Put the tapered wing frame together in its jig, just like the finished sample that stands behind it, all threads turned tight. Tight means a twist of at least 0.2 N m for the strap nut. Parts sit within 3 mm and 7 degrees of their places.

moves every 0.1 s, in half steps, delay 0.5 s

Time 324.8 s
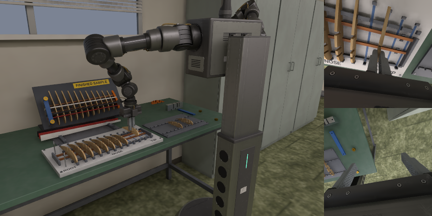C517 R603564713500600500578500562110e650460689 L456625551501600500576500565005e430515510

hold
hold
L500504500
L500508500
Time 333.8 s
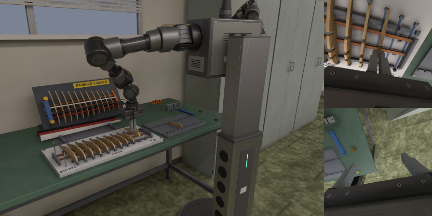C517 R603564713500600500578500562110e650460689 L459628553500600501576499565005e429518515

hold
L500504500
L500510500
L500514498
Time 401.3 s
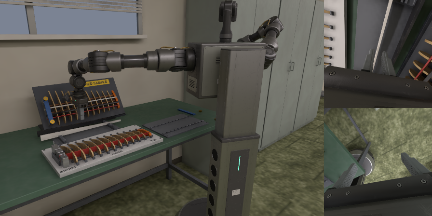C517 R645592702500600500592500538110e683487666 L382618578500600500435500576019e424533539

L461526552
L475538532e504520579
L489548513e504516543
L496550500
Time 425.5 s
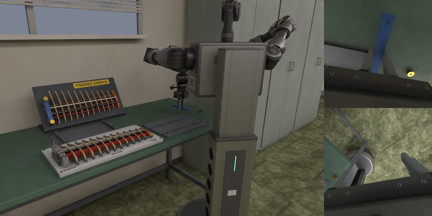C517 R663592693500600500596500526110e695487652 L532630670500600500577500564023e482536655

L402492432e412486415
L403492430
L405492428
L407492424
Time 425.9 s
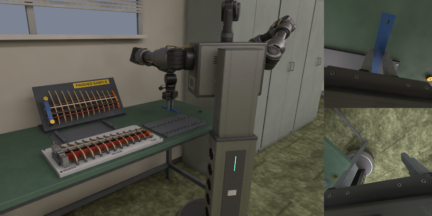C517 R663592693500600500596500526110e695487652 L511629658500600501577499564023e462535643

L409492422
L411492423
L412492421
L412492419
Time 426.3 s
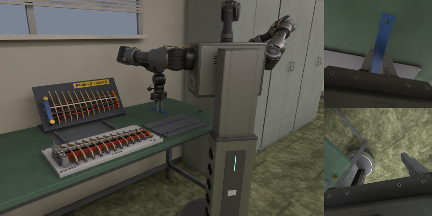C517 R663592693500600500596500526110e695487652 L492627645500600501577499564023e443532626

L416492417
L416492415
L418492415
L420492414
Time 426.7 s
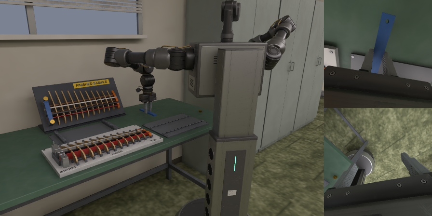C517 R663592693500600500596500526110e695487652 L474626629500600501577499564023e429532602

L423492410
L427492408498498500500e525502372
L425492406e530482380
Re500498500 L427492406e535460397
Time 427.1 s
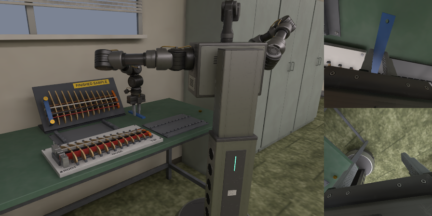C517 R663592693500600500596500526110e695487652 L457624613501600501577499563023e422533572

L431492407e537450413
L431490405e541456416
L433488403
L436490401
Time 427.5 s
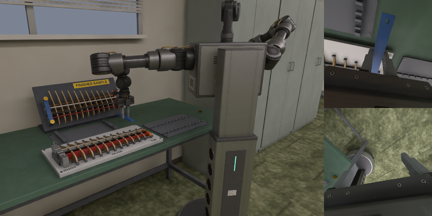C517 R663592693500600500596500526110e695487652 L441623595501600500577499564023e425535543

L438492401
L440492399
L444492400e535486453
L444492396e532490459
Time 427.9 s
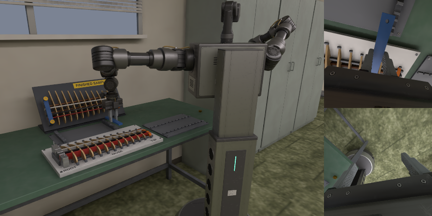C517 R663592693500600500596500526110e695488652 L427621576500600500577500564023e433527524

L446492396e527490469
L446492394e523490476
L450492394
L452492395
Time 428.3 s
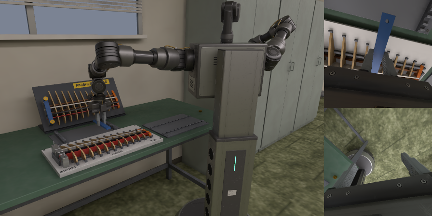C517 R663592693500600500596500526110e695488652 L414619556500600500577500564023e441522511

L453492391
L455490391
L457492391
L458492395
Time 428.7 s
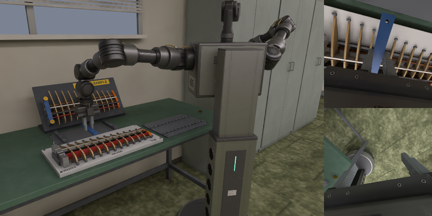C517 R663592693500600500596500526110e695487652 L403618535500600500577500564023e447520504

L465496408
L473500425e482524516
L484510456e487530511
L494518481e494528503
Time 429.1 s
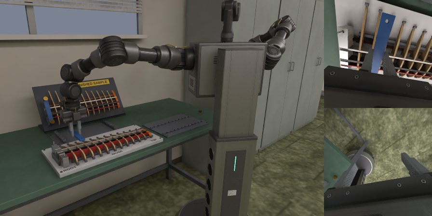C517 R663592693500600500596500526110e695487652 L394616514500600501577500564023e448517503

L500516498
L502506500500500500500
hold
L500498500
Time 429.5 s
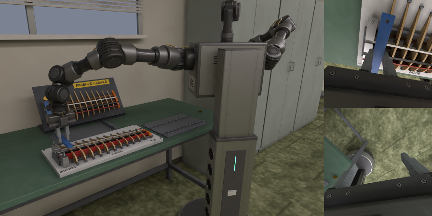C517 R663592693500600500596500526110e695487652 L387616496500600500577500564023e445519506

hold
L496500496
L489500487
L484500482
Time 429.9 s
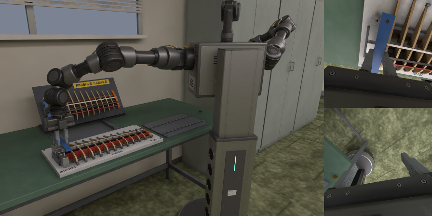C517 R663592693500600500596500526110e695487652 L387619495500600500577500564023e444523507

L484500482
L489500489
L495500493
L498502500
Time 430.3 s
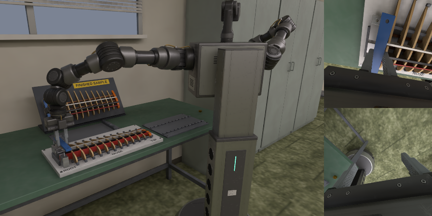C517 R663592693500600500596500526110e695487652 L387619494500600500577500564023e444523507

L500508500
L502512500
L500514498
L500510500
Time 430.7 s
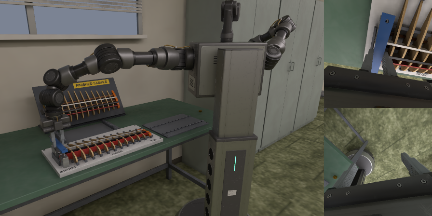C517 R663592693500600500596500526110e695487652 L384619492500600500577500564023e441525511

L500504500
hold
hold
L500502500496500500500
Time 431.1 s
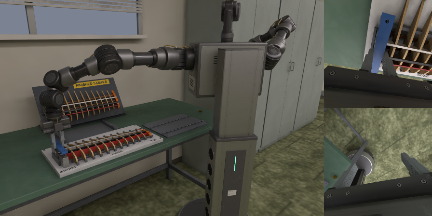C517 R663592693500600500596500526110e695487652 L384620492500600500577500564023e440527511

L500504500494500499500
L500504502492500501500
L502504502494500501500
L502506502
L500508502
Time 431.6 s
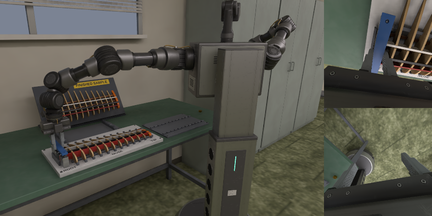C517 R663592693500600500596500526110e695487652 L384621491500600500577500564023e440528511

L500510502
L500510502
L500508500504500498500
L500508500506500499500
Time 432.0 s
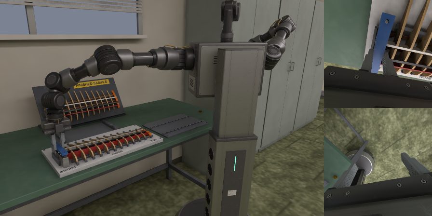C517 R663592693500600500596500526110e695487652 L384623492499600495577504564023e440527511

L500508500504500498500
L500508500504500498500
hold
hold
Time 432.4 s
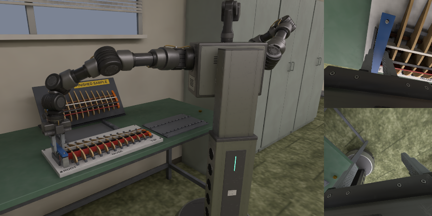C517 R663592693500600500596500526110e695487652 L384624492499600496577503564023e440528511

hold
L498506500500500498513
hold
hold
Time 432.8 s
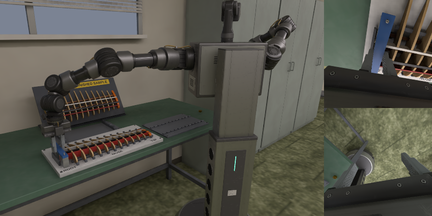C517 R663592693500600500596500526110e695487652 L384625492499600500577500564023e440530511

hold
L502498500
L504484500
L504472502
L506468519500496500500
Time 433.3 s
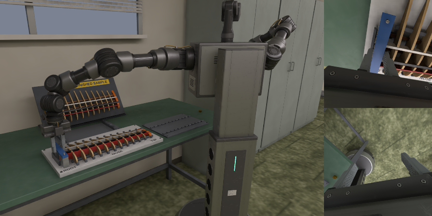C517 R663592693500600500596500526110e695487652 L384625491500600500577500564034e439531512

L514474542500490500510
L525486571500484500500
L534494596500480500500e530490465
L539500611500478500500
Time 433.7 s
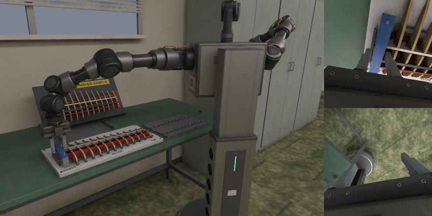C517 R663592693500600500596500526110e695487652 L384625492500600500577500564036e440530512

L541504613500476500500
L543506609500476500500
L545506611500474500500
L547504609500474500500e493502507
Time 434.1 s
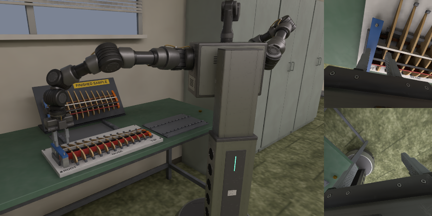C517 R663592693500600500596500526110e695487652 L387620499500600500573500568043e443524508

L549506608502474498500e484502518
L553506608502474498500e479504524
L555506608502474500500e475498532
L556506604500474500500e470500539
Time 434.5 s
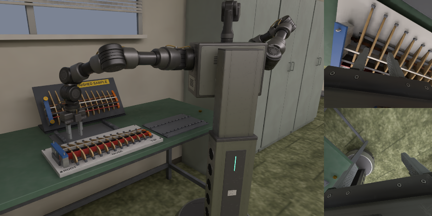C517 R663592693500600500596500526110e695487652 L395620521500600500561500579046e447525503

L558506604500474500500
L560504603500474500500
L562504601502474500500
L564506599500474500500e459504566
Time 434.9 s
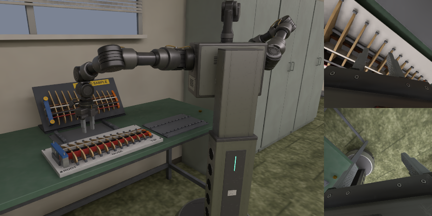C517 R663592693500600500596500526110e695487652 L405621543500600500546500589046e445525506

L567506597500474498500e457504582
L571506596500474498500
L573504596502472500500
L575506594502472500500
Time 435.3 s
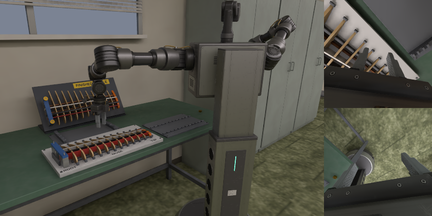C517 R663592693500600500596500526110e695487652 L416622564499600500529500596046e438526514

L575506592500472500500
L579506590500474500500
L579504588500474500500
L582506587500472500500e487522631
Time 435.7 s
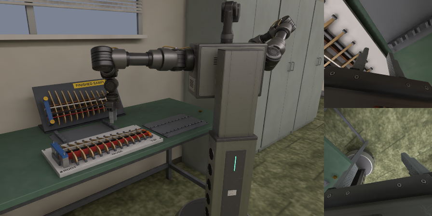C517 R663592693500600500596500526110e695488652 L430623583500600500511500599046e430528529

L584504585500472500500e496516636
L588504583502472500500e510516642
L588506581500474500500e520514643
L592506580500474498500e531496646
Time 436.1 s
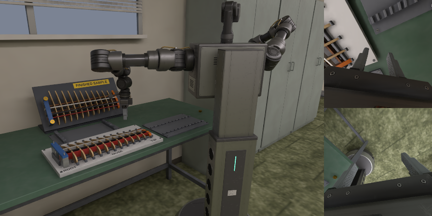C517 R663592693500600500596500526110e695488652 L445624602499600500493500600046e424533551

L593504578500472498500e545478649
L593504574502472500500e559472647
L595504572500472500500e566480637
L598504568500474500500e574494624
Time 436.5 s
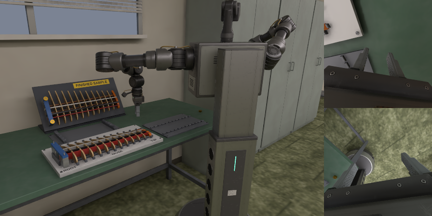C517 R663592693500600500596500526110e695487652 L462625619499600500474500597046e423537578

L598504566500474500500e579500613
L602504565502474500500
L602504563502472498500e593494596
L605504559500474498500e598486588
